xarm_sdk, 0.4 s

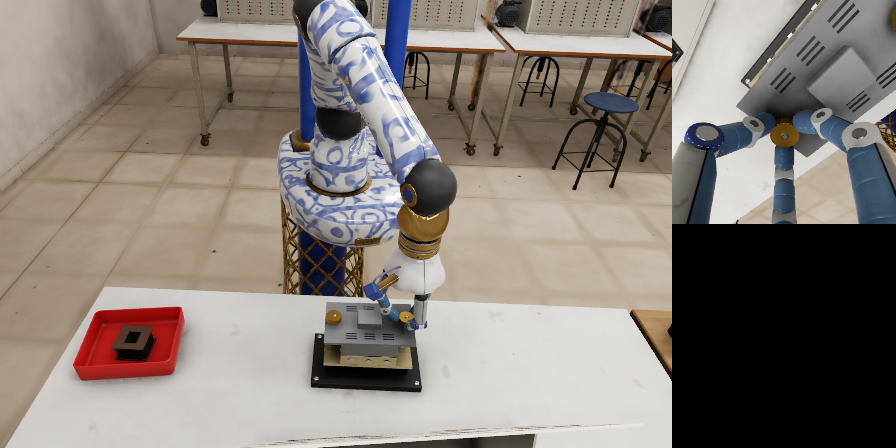R 530 24 129, -1 1 -100, -100 0 1, 21, tips 0 -17 147, 16 8 146, -17 10 147. Base. Camera 1026 -203 703, -79 16 -59, 18 98 3
arm.set_servo_cartesian([529.6, 24.3, 128.6, 179.5, 0.3, -89.8])
arm.set_gripper_position(124)
arm.move_thumb(0.0, -17.3, 146.6)
arm.move_index(16.4, 7.9, 146.2)
arm.move_middle(-16.7, 10.0, 146.8)
base.move(0.0, 0.0, 0.0)

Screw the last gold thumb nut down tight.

arm.set_servo_cartesian([528.9, 23.6, 128.2, 179.4, -0.1, -145.1])
arm.set_gripper_position(29)
arm.move_thumb(0.0, -4.3, 140.0)
arm.move_index(-1.5, 1.6, 137.1)
arm.move_middle(0.3, -1.7, 136.7)
base.move(0.0, 0.1, 0.0)
